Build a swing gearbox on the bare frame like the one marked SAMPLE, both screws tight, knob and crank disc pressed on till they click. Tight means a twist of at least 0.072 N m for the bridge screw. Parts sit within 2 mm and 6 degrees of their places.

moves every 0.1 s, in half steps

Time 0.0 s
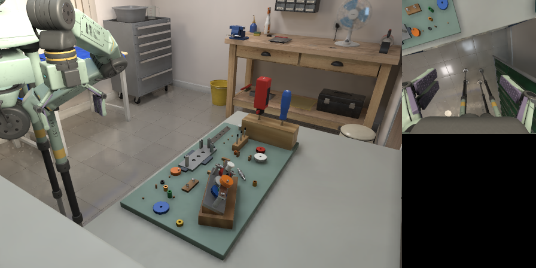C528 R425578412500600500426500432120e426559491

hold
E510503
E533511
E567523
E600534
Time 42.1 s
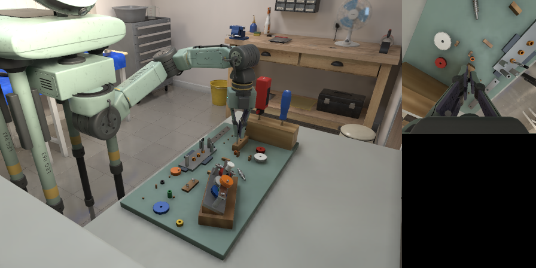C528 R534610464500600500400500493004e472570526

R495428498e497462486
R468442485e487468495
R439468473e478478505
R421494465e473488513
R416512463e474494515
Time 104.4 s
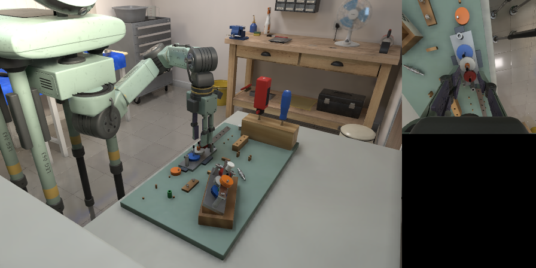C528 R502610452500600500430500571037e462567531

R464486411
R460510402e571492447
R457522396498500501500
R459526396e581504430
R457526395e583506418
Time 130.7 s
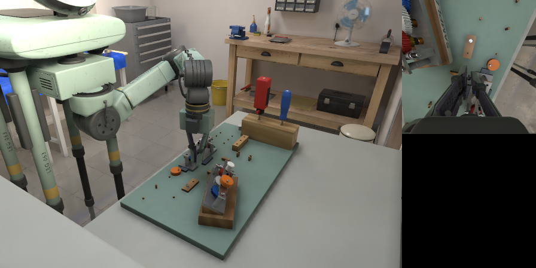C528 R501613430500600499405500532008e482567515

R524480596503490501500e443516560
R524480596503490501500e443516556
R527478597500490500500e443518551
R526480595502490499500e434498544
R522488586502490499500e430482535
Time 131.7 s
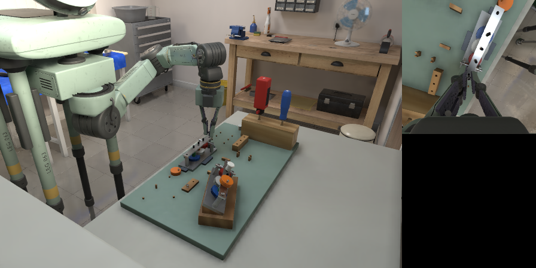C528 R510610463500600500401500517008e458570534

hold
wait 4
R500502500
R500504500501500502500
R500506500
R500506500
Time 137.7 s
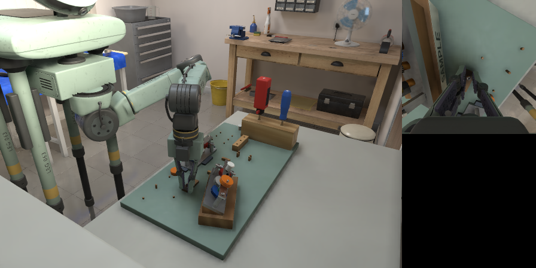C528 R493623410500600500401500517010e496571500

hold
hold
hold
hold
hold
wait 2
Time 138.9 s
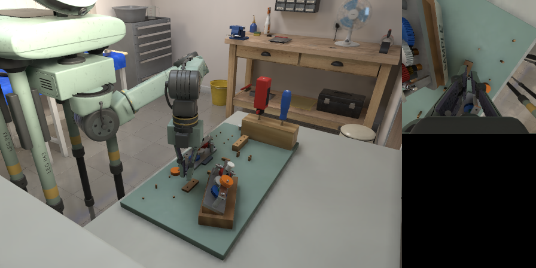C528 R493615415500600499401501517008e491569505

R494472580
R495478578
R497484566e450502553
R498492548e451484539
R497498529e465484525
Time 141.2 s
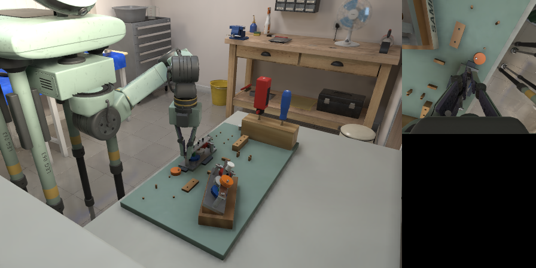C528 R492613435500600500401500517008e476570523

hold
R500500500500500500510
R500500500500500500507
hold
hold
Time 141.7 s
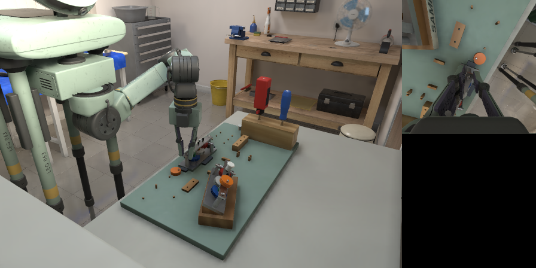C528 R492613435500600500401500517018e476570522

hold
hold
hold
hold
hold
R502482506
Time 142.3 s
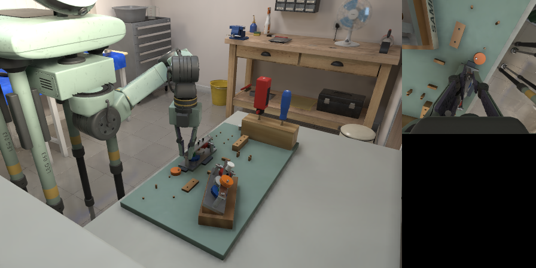C528 R492613435500600500401500517015e476570523

R509466511
R526462532e482496514
R545466553e462488524
R556470568e449482529
R559472571498496501540e457492526
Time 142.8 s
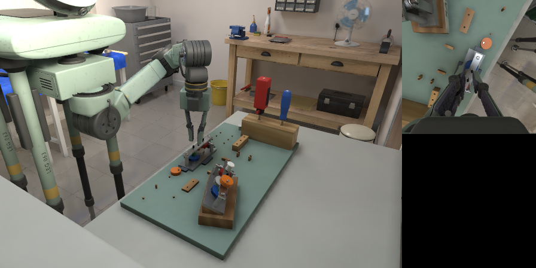C528 R501604446500600500401500517015e469568527

R561474570491474499540e462510529
R564474571483450501540e455516533
R562474572478438498537e451516533
R559472571479436496500e451510529
R561472570479436491500e454510525
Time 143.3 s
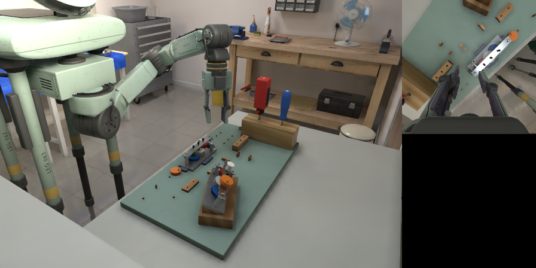C528 R517597465503599485403500475046e458571535

R564472571478436489500e455504521
R563474569480438489500e457502517
R565474573481436486500e460500514
R564474571484438483500e464500513
R562472572486440482500e467496509
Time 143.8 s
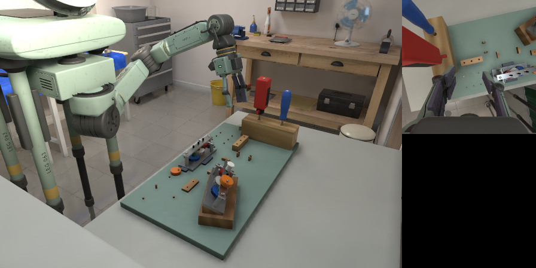C528 R534589484526593475433499426058e447572539

R556474563493462488500e490496502
R545480553e511496495
R534490536501498497500e513496495
R520500522
R508504510
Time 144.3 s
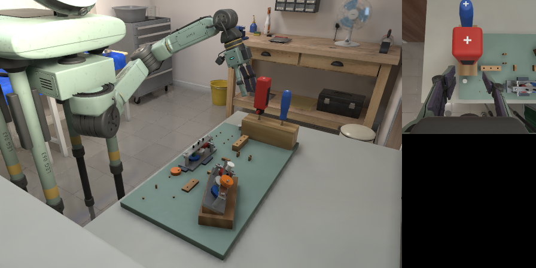C528 R545585497535591477447500415058e448571539

R503504503
hold
hold
hold
R508502494
R517504489
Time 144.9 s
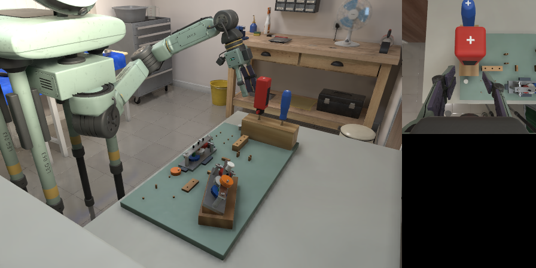C528 R546586497536591478447500415058e448571539

R527506482
R534508477501502502500
R538510476
R536510477502500499500e533496484
R527506482e517492489
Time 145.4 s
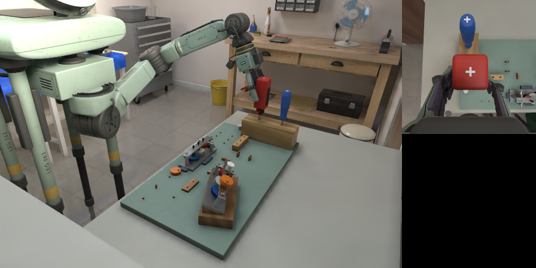C528 R554588491535591478446500416058e457571535

R517504489
R510502494
R505502496
hold
R500500500
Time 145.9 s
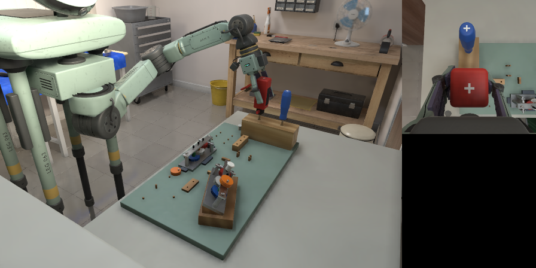C528 R557589489535591478446501416058e459570534

hold
R500500500500500500471
hold
hold
hold
hold
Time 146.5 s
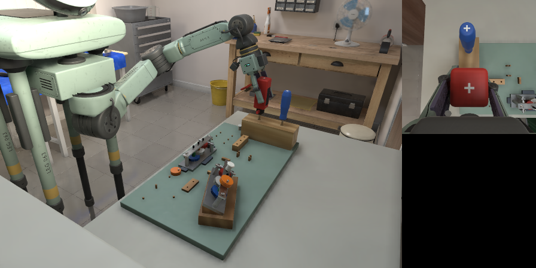C528 R557589489535591478446501416042e459570534

hold
hold
hold
hold
hold
R500482500
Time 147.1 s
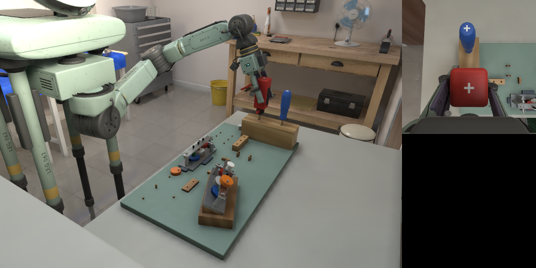C528 R557589489535591478446501416041e459570534

R500458500
R499430498
R500416500e511454474
R499402498e519456468
R490404496e532480472
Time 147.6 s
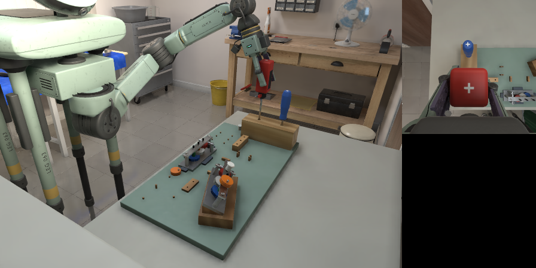C528 R557571489535591478446500416041e462562528

R461434479e506496493
R431474464e470500517
R413502456e450508531
R410516455498500501500e451514533
R413524456e454518530
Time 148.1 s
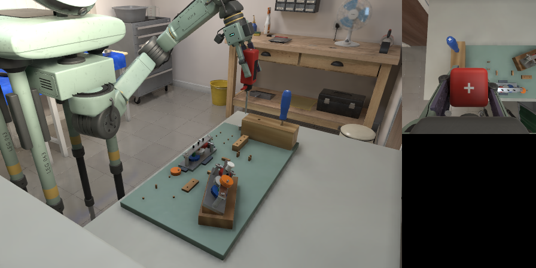C528 R540564480536591479447501415041e456563532

R412526454e455516527
R412526454e458516524
R412526454e460510519
R421526459e464512517
R434522466e472508511
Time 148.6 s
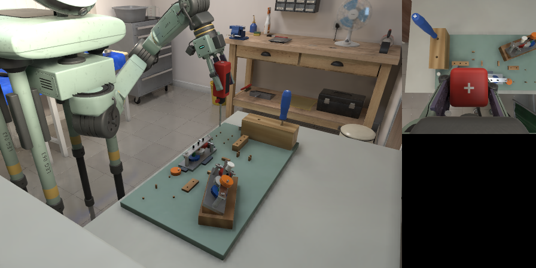C528 R518571468536591478447501415041e445566538

R453518476e480510510
R472512485498500501500e488508507
R486508493
R495504498
hold
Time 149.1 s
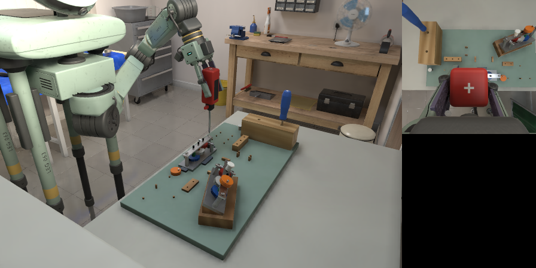C528 R511575465536591478447500415041e442567539

hold
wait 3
R498502501
R497504499
R497504499
R500506500
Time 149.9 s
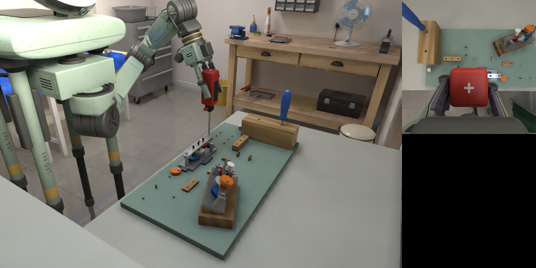C528 R510576465536591478447500415041e442568540

R501506502
R500506500
R498508501
R500510500
R500512500
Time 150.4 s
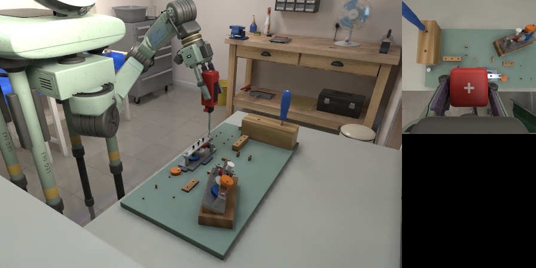C528 R510577465537590477447500415041e442569540

hold
hold
hold
hold
hold
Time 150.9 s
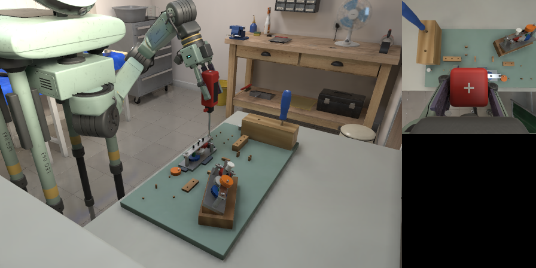C528 R510577465537590477447500415041e442569540

hold
hold
hold
hold
R500510500
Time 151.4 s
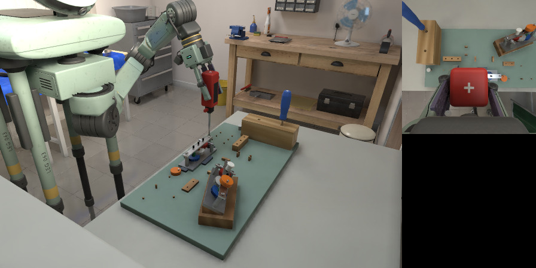C528 R510577465537590477447500415041e442569540

hold
hold
hold
hold
hold
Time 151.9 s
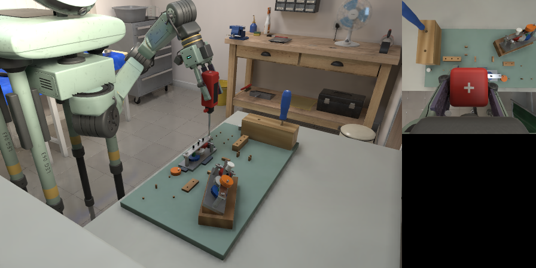C528 R510577465537590477447500415041e442570540

hold
hold
R500510500
hold
hold
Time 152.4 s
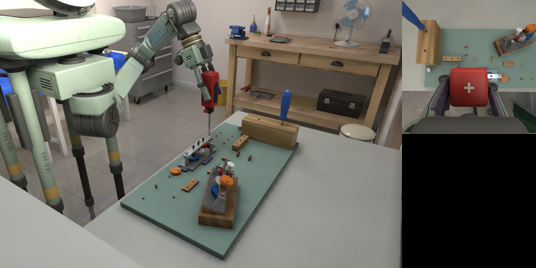C528 R510577465537590477447500415041e442570540

hold
hold
hold
hold
hold
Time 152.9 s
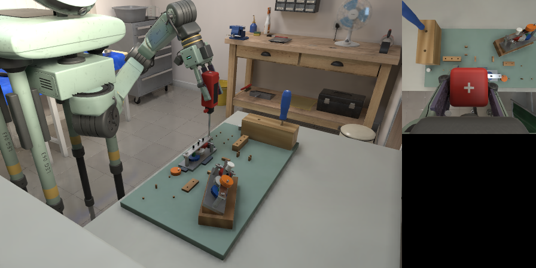C528 R510577465537590477447500415041e442570540

hold
hold
hold
hold
R500508500
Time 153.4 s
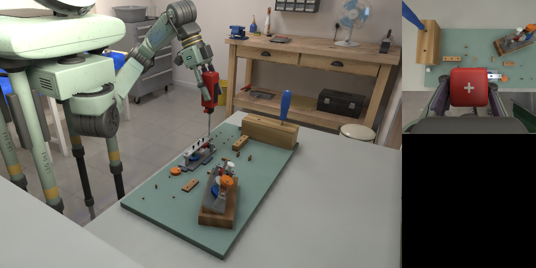C528 R510578465537590477447500415041e442570540

hold
hold
R500508500
hold
hold
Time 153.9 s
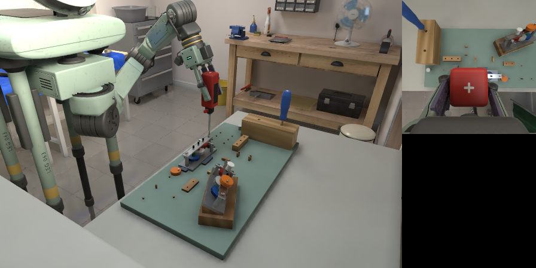C528 R510578465537590477447500415041e442570540

R500508500
hold
hold
R500508500
hold
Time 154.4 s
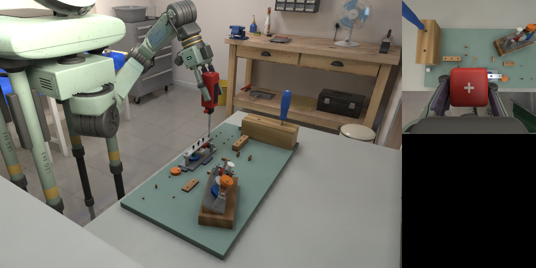C528 R510578465536590477447500415041e442570540

hold
R500508500
hold
hold
hold
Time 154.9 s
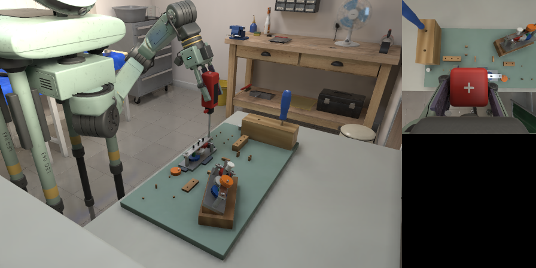C528 R510578465537590477447500415041e442570540

hold
hold
R500508500501502502500
hold
R499508498
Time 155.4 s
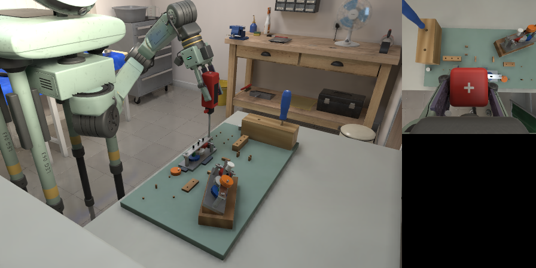C528 R510578465537590477448499414041e441570540

hold
hold
hold
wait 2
R499504498
R499500498
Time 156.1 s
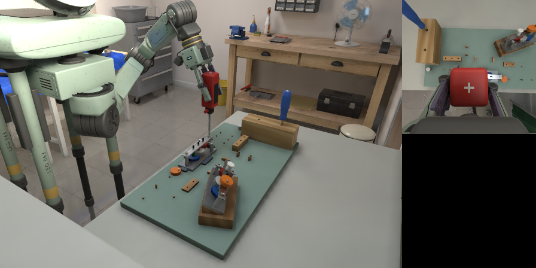C528 R510578465537590478448500414041e442570540

R499498498501498502500
R498496501501490502500
R498494501501488502500e490480496
R498490501501492502500
R498486501501496502500
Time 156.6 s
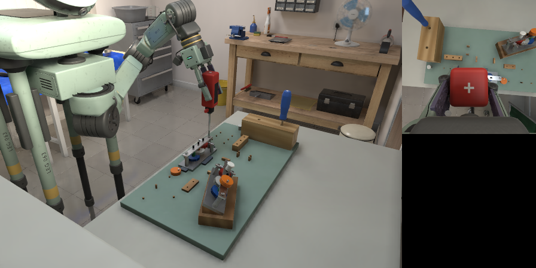C528 R510577465537591480454500411041e440567539

R500484500
R500484500
R500486500
hold
hold
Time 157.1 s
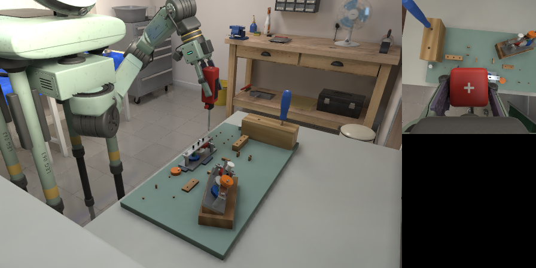C528 R510574465537591481454500411041e441565538

hold
hold
R491492489
R482488473500502500500
R469490450500504500500
R458496435500506500500e534494488
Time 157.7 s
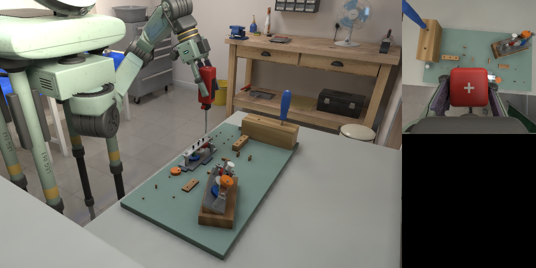C528 R507573459537591480453500412041e442562537

R453500427500506500500
R452504425498506501500e545490479
R456504429498506501500e551492477
R463506442500506500500e543492478
R474506459500504500500e532494483
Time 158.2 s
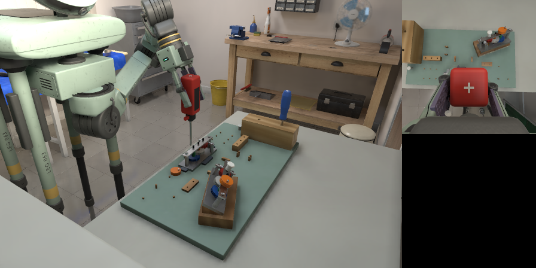C528 R495574440536591479449500414041e454560532

R483504475498504501500e526502489
R491502489e517506495
R497504497500502500500
hold
hold
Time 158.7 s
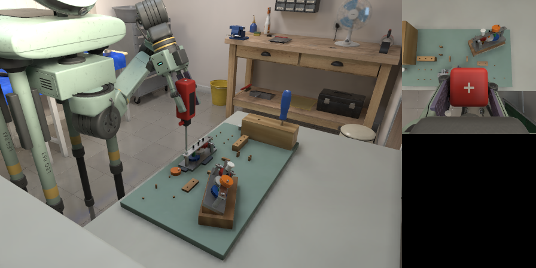C528 R493575437536591478447500415041e458560530

R500498500
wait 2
R500500500
R500502500
R499504498
R499506498
R500506500
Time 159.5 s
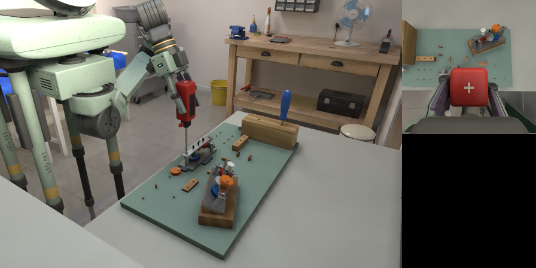C528 R493576436536591478447500415041e458561530

R501506502
R500508500
R500510500
hold
R500512500
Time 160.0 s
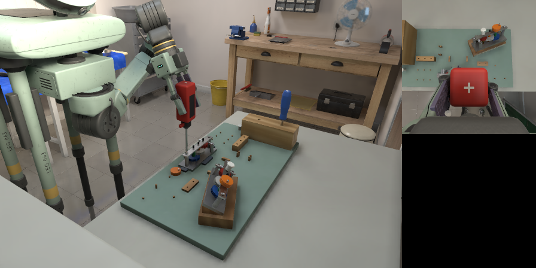C528 R493577437536590477447500415041e458561531

hold
hold
hold
hold
hold
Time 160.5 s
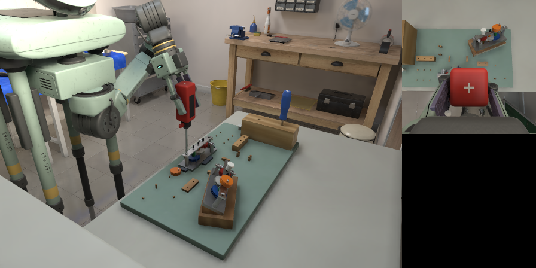C528 R493577437536590477447500415041e458561531

hold
hold
hold
hold
hold
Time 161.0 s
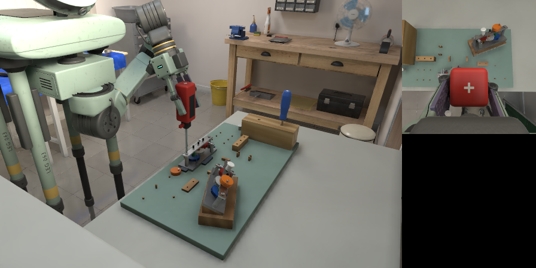C528 R493577437536590477447500415041e458561531

hold
hold
R500510500
hold
hold
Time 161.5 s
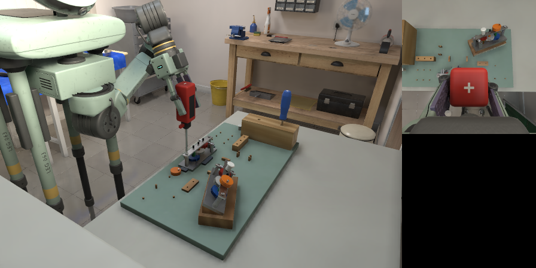C528 R493577437536590477447500415041e458562531

hold
hold
hold
hold
hold
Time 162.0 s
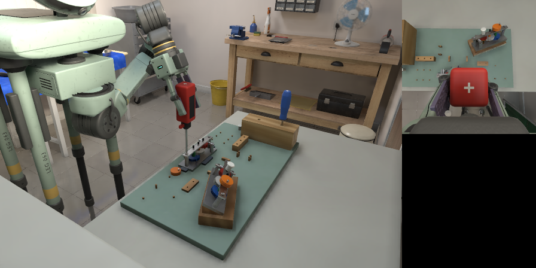C528 R493577437536590477447500415041e458562531

hold
R500510500
hold
hold
hold
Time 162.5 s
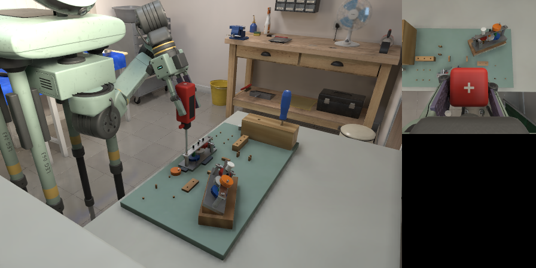C528 R493578437536590477447500415041e458562531

hold
hold
hold
hold
hold
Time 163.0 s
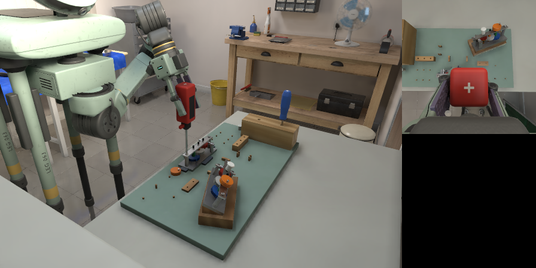C528 R493578437536590477447500415041e458562531

hold
hold
hold
R500508500
hold
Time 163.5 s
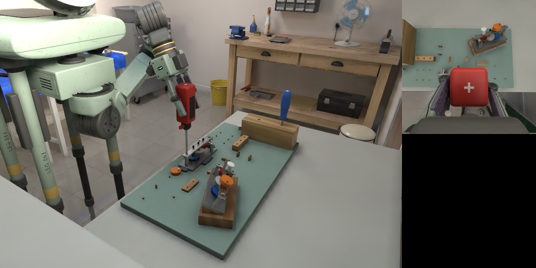C528 R493578437536590477447500415041e458562531

hold
hold
hold
hold
hold
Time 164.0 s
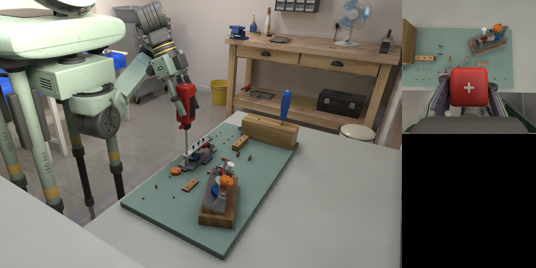C528 R493578437537590478448500415041e458562531

hold
hold
hold
hold
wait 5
R499504498
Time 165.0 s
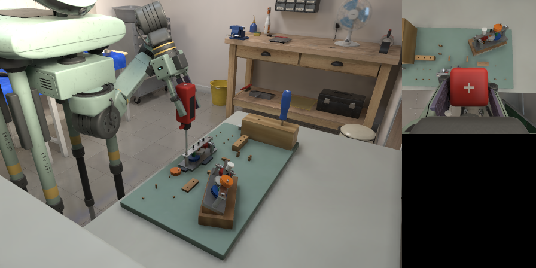C528 R493578437537590478448500414041e457562531

R499500498
R500498500501498502500
R500496500501490502500
R500494500500488500500
R498490501500492500500e508494492
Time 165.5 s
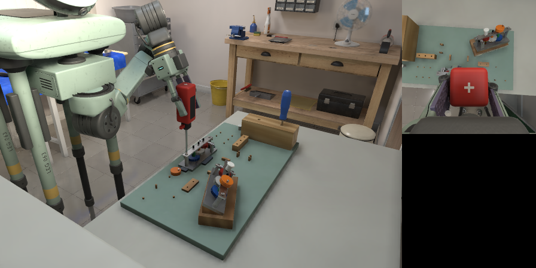C528 R493578437537591480453500412041e457559530

R498486501500496500500e519506494
R500484500e522506491
R500484500
R500486500
hold
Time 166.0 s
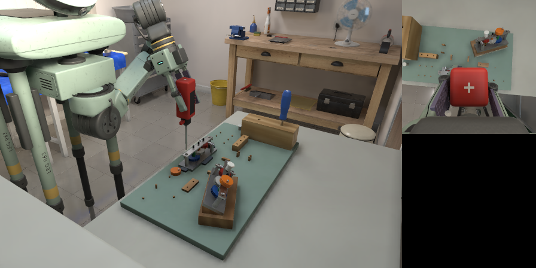C528 R493574437538591481454500411041e460560528

hold
hold
hold
R513492512
R530486525
R549486540498502501500
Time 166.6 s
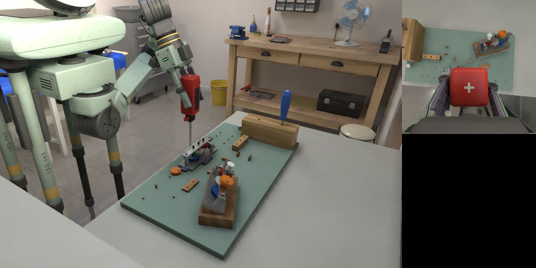C528 R497572440537591480454500411041e461561529

R566490555500504500500e501534517
R577494566e495534519
R579496567501502497500e475514519
R581496566501502497500e477506514
R583494570501502497500e493514509
